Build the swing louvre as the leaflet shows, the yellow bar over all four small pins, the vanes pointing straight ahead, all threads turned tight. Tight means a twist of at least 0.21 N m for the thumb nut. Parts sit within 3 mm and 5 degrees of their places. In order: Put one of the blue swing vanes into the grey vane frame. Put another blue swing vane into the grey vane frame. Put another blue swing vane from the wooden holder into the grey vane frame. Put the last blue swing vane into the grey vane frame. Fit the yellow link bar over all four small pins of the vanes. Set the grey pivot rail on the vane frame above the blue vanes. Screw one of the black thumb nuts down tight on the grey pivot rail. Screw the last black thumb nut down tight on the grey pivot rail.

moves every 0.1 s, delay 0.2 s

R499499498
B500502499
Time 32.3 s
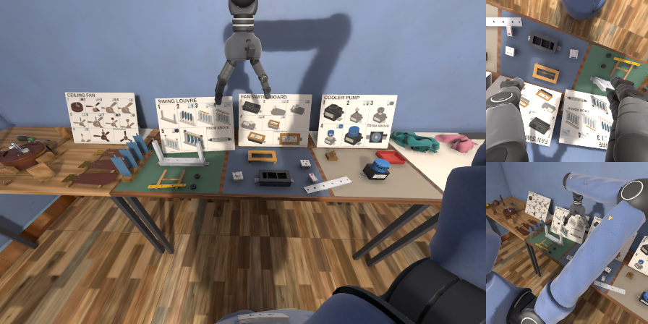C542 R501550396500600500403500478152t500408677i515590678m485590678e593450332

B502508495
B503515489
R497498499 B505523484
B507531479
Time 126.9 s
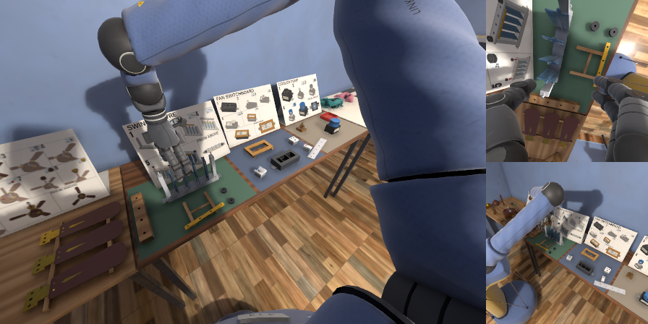C542 R442597353499600502570502429102t500433677i515556678m485558678e545475360

R528503474499504499500t500509500i500488489m500488491e522502502
R527507475499504499500t500510500i500487484m500487484e520504503
R526513476499503499500t500510500i500489488m500488486
R522520480499502499500t500511493i500489493m500489491
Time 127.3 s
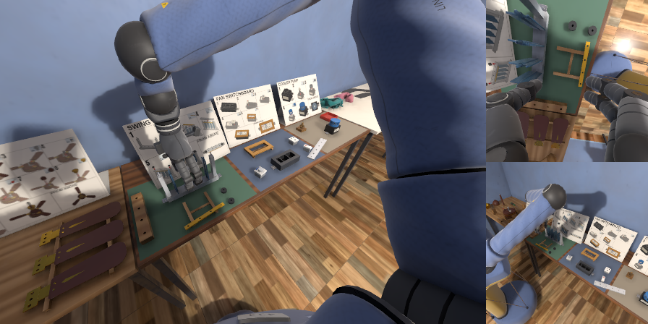C542 R454599343499600501566502425075t500443677i515540670m485541672e554474360

R516524485499502499500t500512488i500490498m500490497
R510529489t500512484i500494499m500494499
R506532493500501500500t500512488i500495500m500495500e495519512
R503533496t500509493i500497500m500496500
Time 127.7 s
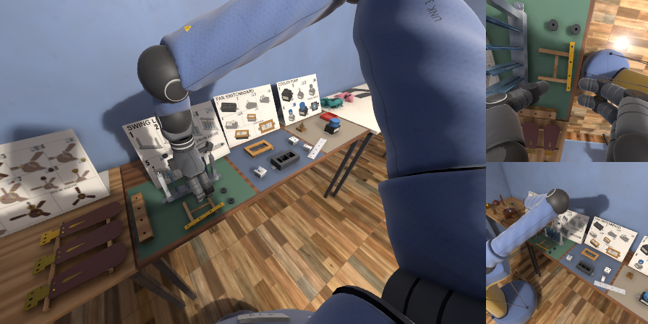C542 R463608335500600501564501423046t500459668i515527660m485528660e559478363

R500532497t500507498
R500533498t500506500
R499532499t500505500
R499525499e492518509
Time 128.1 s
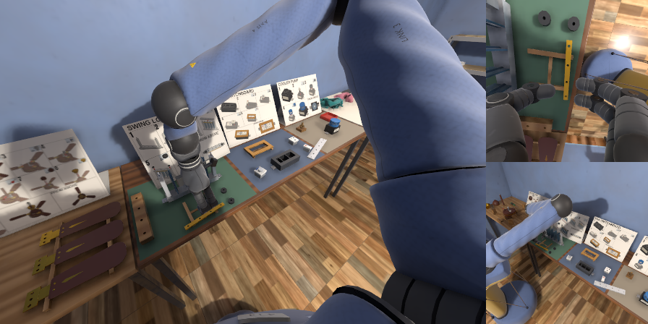C542 R464622334500600500563500422030t500470659i515523660m485523660e555487368

R500516498t500503498i500498499m500498499
R500506499t500500499i500499500m500499500
R500502499t500502499i500498499m500498499
Rt500500501i500500501m500499500
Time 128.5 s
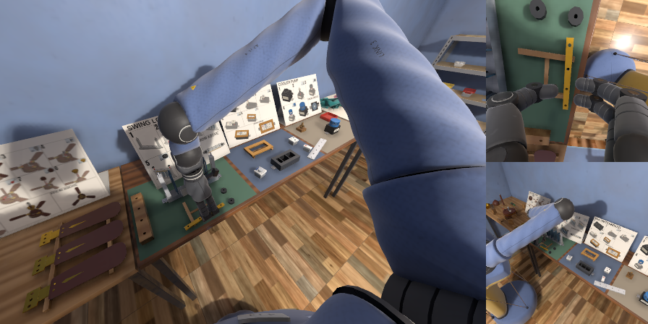C542 R464632334500600500563500422025t500475658i515522660m485522660e551494371

Rt500501501i500501500m500501500
Rt500501501
Ri500501500
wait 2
R499508499
R499518499
R499523499499500499500
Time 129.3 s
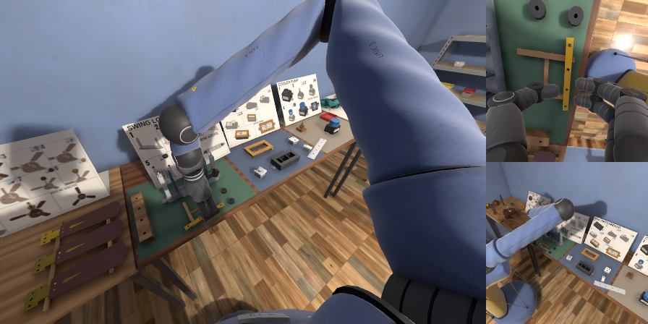C542 R464633334500600501563501422024t500476659i515522660m485523660e551495372

R499520498
R499515498
R500510498e497507502
R500505499
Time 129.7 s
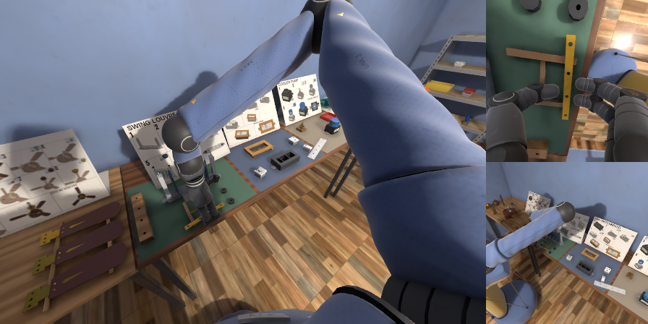C542 R464641334501600499563499422024t500476659i515522660m485523660e548502375

hold
hold
hold
Rt500505500i500495500m500495500
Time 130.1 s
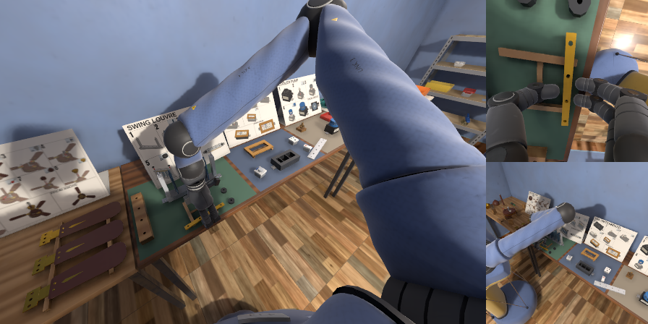C542 R464644334501600500563499422024t500476659i515522660m485523660e547503375

hold
hold
Rt500503500i500495500m500495500
Rt500503500i500495500m500496500
Rt500503500i500495500m500495500
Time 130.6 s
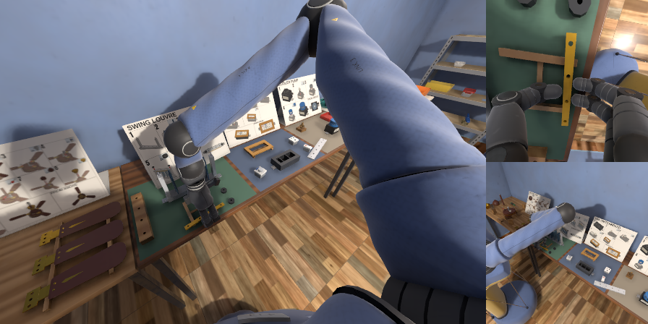C542 R464644334501600500563499422015t500481659i515518660m485518660e547503375

Rt500504500i500495500m500495500
Rt500500499i500499500m500501500
Rt500501498i500499499m500499499
Rt500502497i500498498
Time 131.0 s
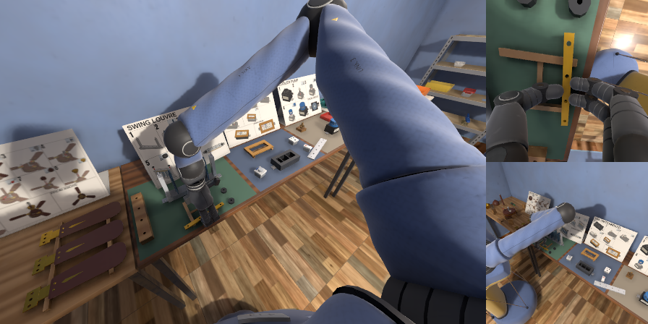C542 R464644334501600500563499422008t500483659i515514661m485514660e547503375

Rt500503499m500497499
hold
hold
hold
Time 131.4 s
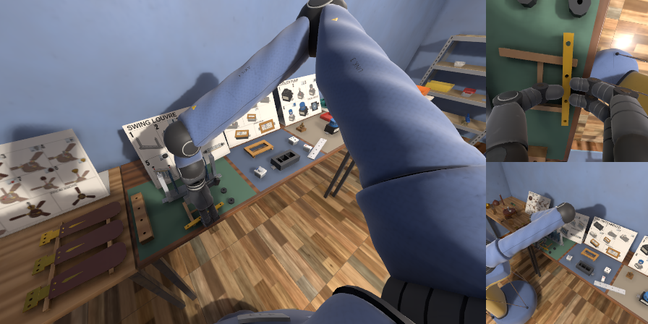C542 R464644334501600500563499422007t500483658i515513659m485514660e547503375

Ri500498500
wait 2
R499498499
R499497499
R499495499
R500493498
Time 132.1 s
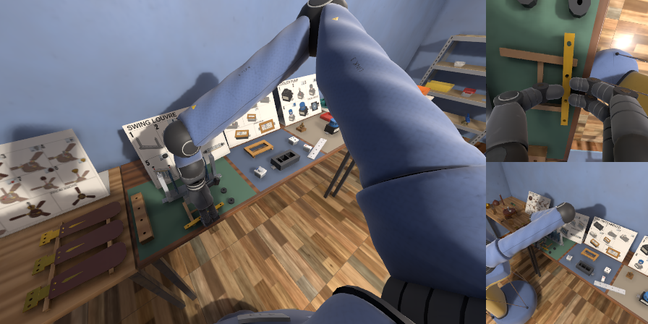C542 R464643334501600500563499422007t500484658i515513660m485513660e547503375

R500491498
R499489499
R499482499
R498473500
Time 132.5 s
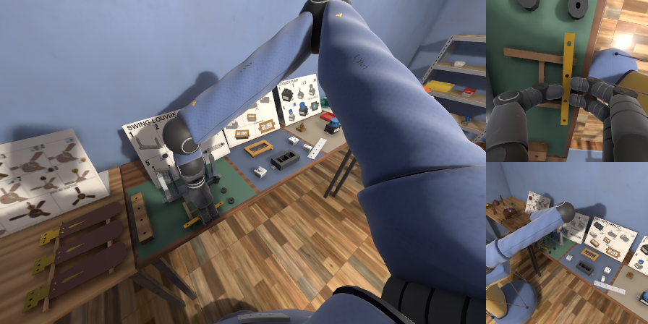C542 R464641334500600500563499422007t500484658i515513660m485513660e548501375

R496460505500501500500e515473488
R493451510500502500500e518468485
R490448518500503500500e517470485
R485452526t500503499i500497499m500498499e512476487
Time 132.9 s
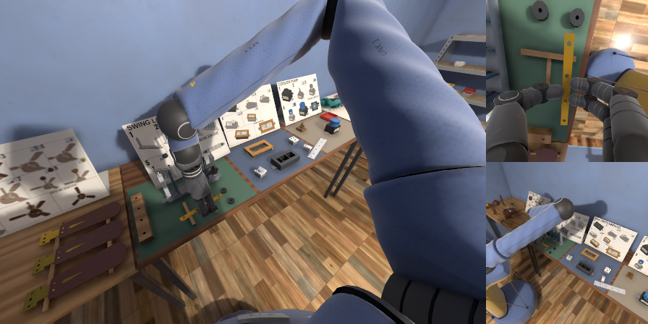C542 R463627336500600500562500422007t500484658i515513660m485513660e552494371

R481459534500502499500e505481490
R477465539500502500500e498487492
R476469542500503500500e494489493
R477474541e490492495
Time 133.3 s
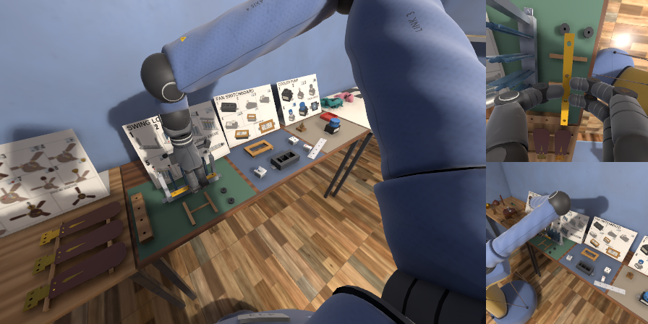C542 R457609348500600499560499420007t500484659i515513660m485513660e556482365

R480491536501502500500e486502501
R484509528501503500500e485511506
R491518516e489514508
R496515505e495511506
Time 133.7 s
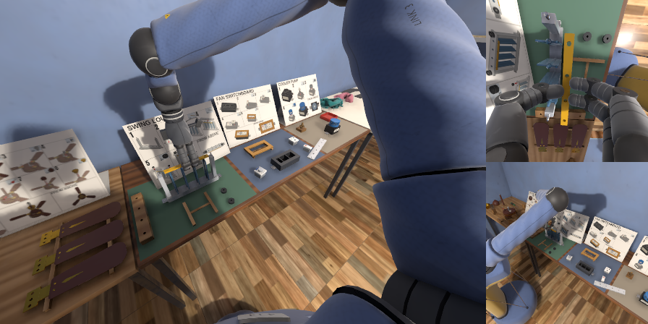C542 R448602365500600499557499418007t500484659i515513660m485513660e553479363

R499508499
hold
hold
hold
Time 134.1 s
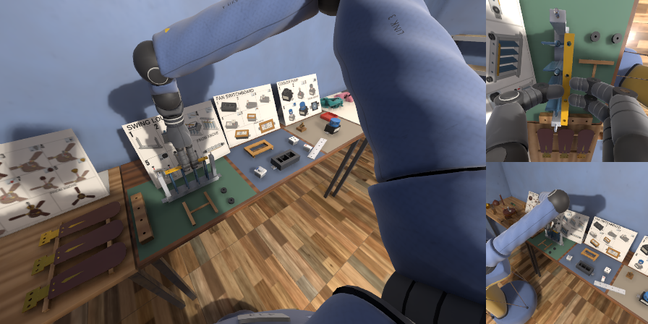C542 R446607367500600499556499417007t500484659i515513660m485513660e549483365

R500500499
hold
hold
hold
hold
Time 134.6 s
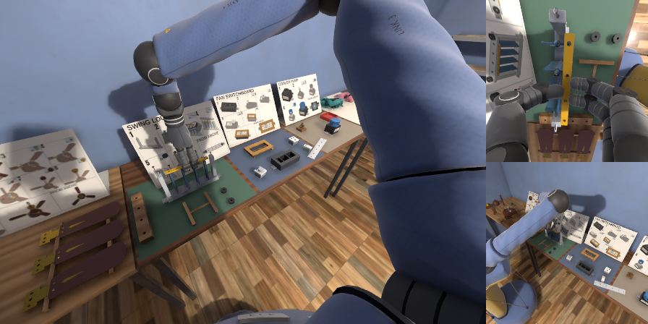C542 R447607367500600499556500417007t500484659i515513660m485513660e550483365

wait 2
R498502499501500500500
R498505500503500500500
R498507500
R499505500
R499504499
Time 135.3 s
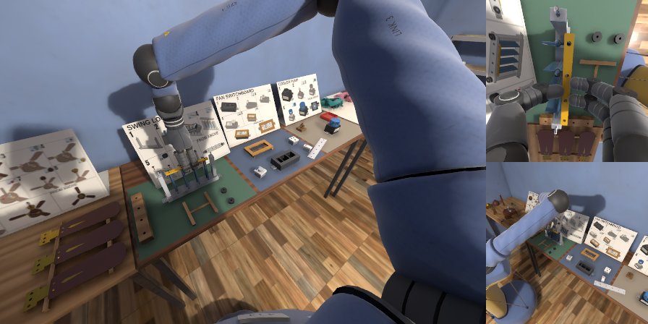C542 R446609368500600502556501417007t500484659i515513660m485513660e549483365

R499503499
R499504499
R499504499
hold
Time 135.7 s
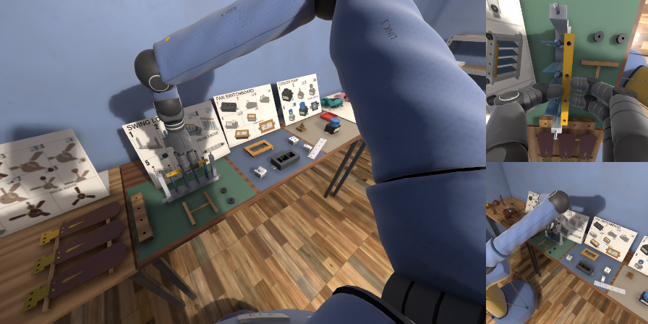C542 R446611368500600502556502417007t500484659i515513660m485513660e548485366

hold
Rt500502499m500499500
Rt500501500i500499500
Rt500499500i500501500m500501500
Rt500498500i500502500m500502500
Rt500496500i500504500m500504500
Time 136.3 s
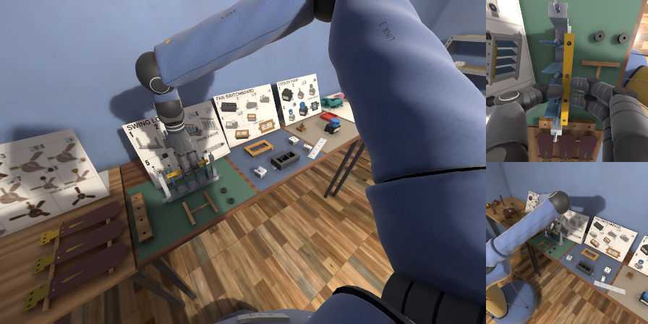C542 R446612368500600502556502417007t500484659i515513660m485513660e548485367

Rt500495500i500505500m500505500
Rt500495500i500507500m500506500
Rm500505500
hold
hold
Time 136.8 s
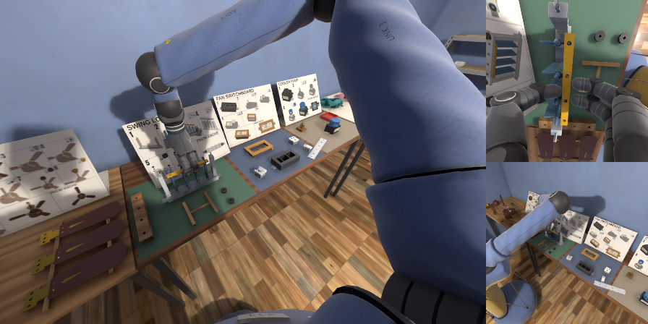C542 R446612368500600502556502417017t500478659i515518660m485518660e548485367

hold
hold
R500489499t500497500i500503500m500504501
R500477499t500489500i500512499m500512500
R502463500t500488501i500512500m500512500e508479489
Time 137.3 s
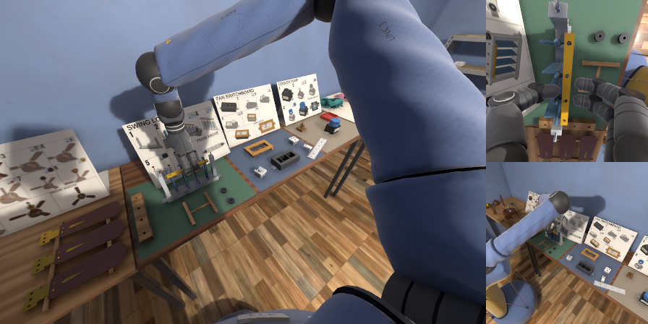C542 R446612368500600502556502417022t500477659i515521660m485521660e548485367

R507455502500498500500i500509500e514474485
R520456509500497500500
R534466515500497499500
R544483520499497499500t500500499
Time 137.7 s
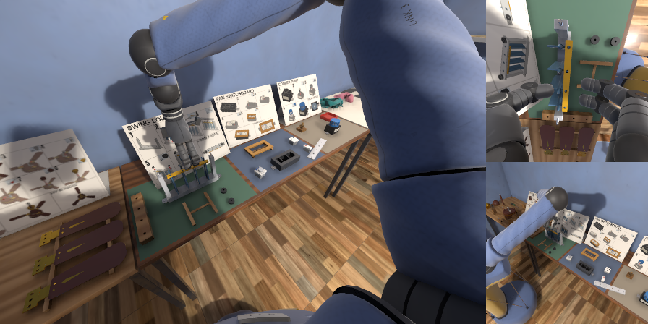C542 R448599368499600502557502418044t500466660i515533660m485533660e552477362

R548498523499497499500e544502498
R550507523500497499500e544506499
R550509522500497499500e543507498
R550510522500498499500e543510498
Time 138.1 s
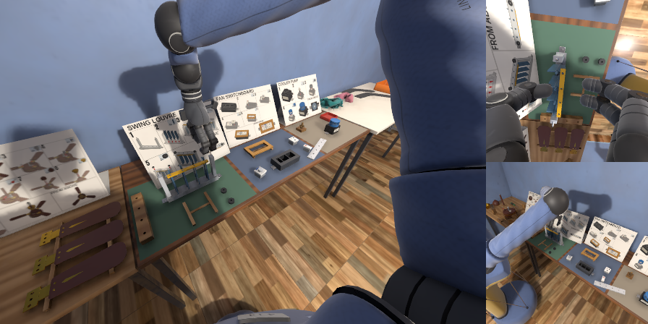C542 R465591377499600501560501420046t500465659i515534660m485534660e570474359

R550510523500498500500e542511497
R550510522500498500500e540511496
R550510522500498499500e539511495
R550510522501498499500e537513495
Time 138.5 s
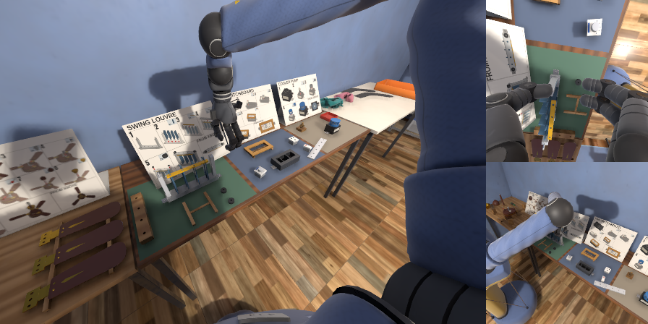C542 R486595387499600501564501423046t500465659i515534660m485534660e588477358

R550510523501497499500e536512494
R550510523e535512493
R549510522500498499500e532512492
R550510523500498499500e531513492
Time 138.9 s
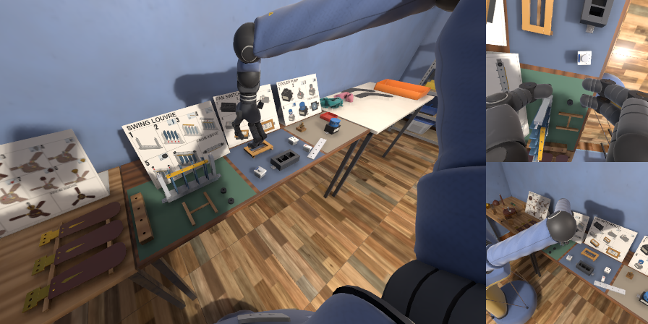C542 R508600397499600501566501425046t500465659i515534660m485534660e605482355

R550510523500497499500e530512491
R550509523e529513491
R550509523501498499500e527514492
R550509523501498499500e525513492
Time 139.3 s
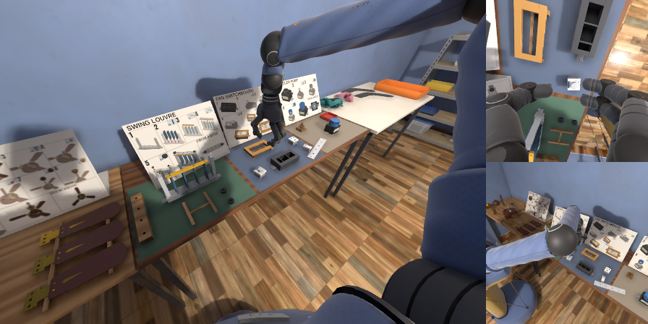C542 R530605407499600500569500428046t500465659i515534660m485534660e618487351

R550510522501497499500e522512492
R549510523e521515494
R550509523500498499500e524526497
R550509523500498499500
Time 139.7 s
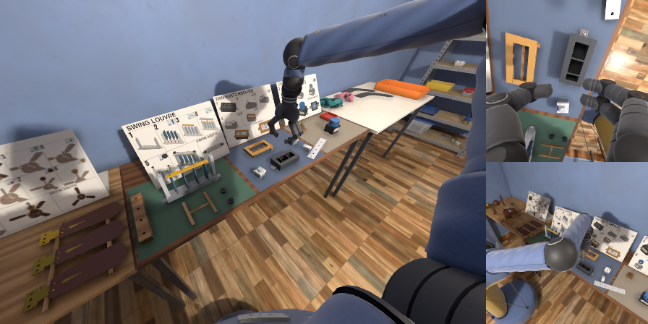C542 R551610417499600500572501430046t500465659i515534660m485534660e629492347

R551511523501497499500
R550509523501497499500
R550509523501498499500
R549509523501498499500e507510500
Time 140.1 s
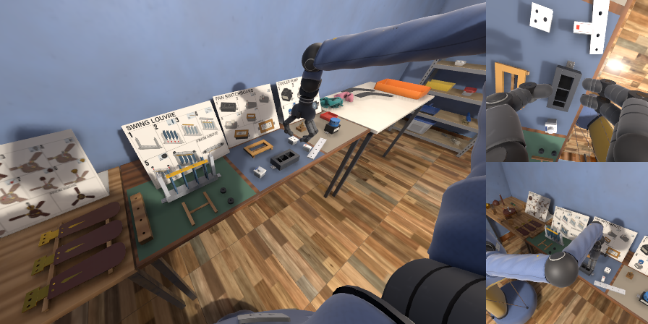C542 R573615428499600500574500433046t500465659i515534660m485534660e638500344

R550510523501498499500e508516502
R549512523501498499500e508524505
R547517521500497499500
R536525517
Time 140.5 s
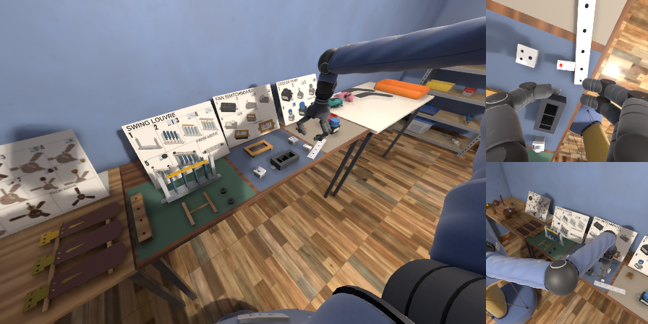C542 R594620438500600500576500435046t500465659i515534660m485534660e643506343

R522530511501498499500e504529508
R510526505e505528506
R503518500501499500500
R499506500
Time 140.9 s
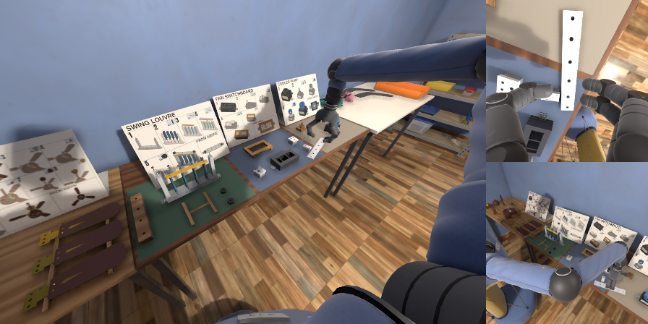C542 R610630445500600499579499438046t500465659i515534660m485534660e645515346

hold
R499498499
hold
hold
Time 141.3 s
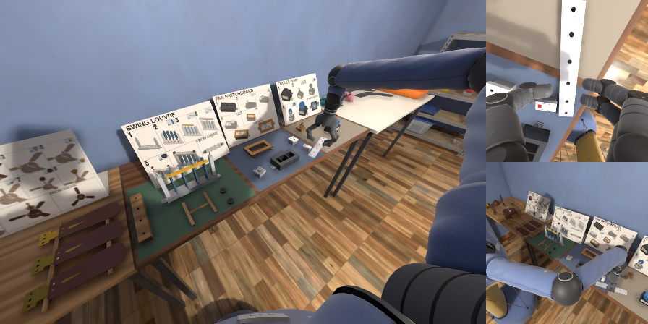C542 R611635446500600499579500439046t500465659i515534660m485534660e646519346

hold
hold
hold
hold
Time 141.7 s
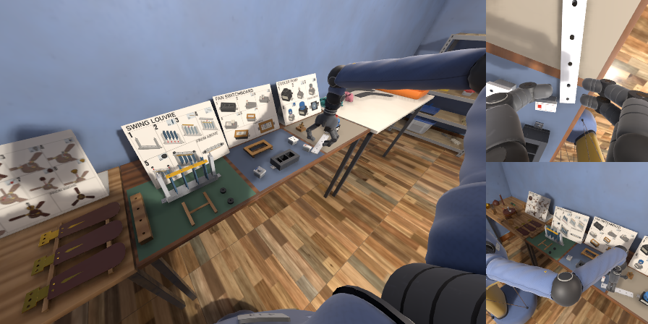C542 R611635446500600500579500439046t500465659i515534660m485534660e646519346

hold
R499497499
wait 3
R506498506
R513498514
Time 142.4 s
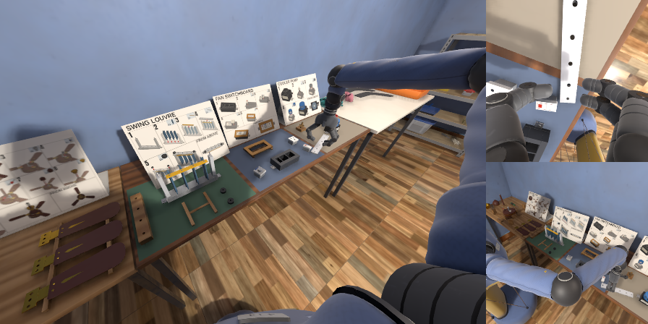C542 R611635446500600500579500439046t500465659i515534660m485534660e646519346

R518498520
R520498523501499499500
R516498518
R510498510
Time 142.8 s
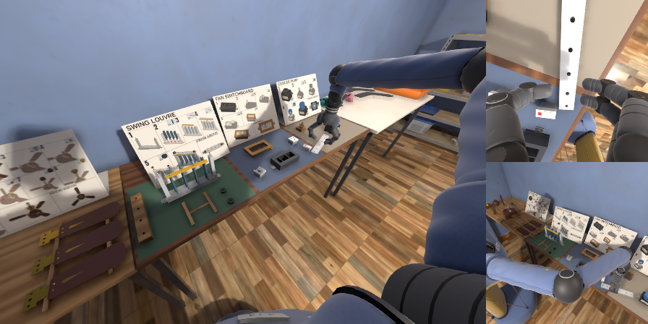C542 R616635451499600499579500439046t500465659i515534660m485534660e643520349

R504497504
hold
hold
hold
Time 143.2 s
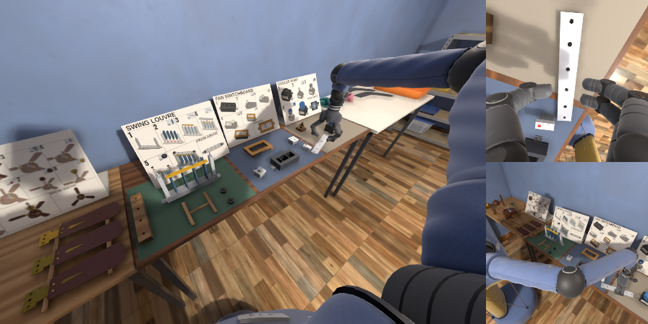C542 R621635457500600500580500439046t500465659i515534660m485534660e640520352

hold
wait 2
R500506499
R500514499500501500500
R500519499e500523507
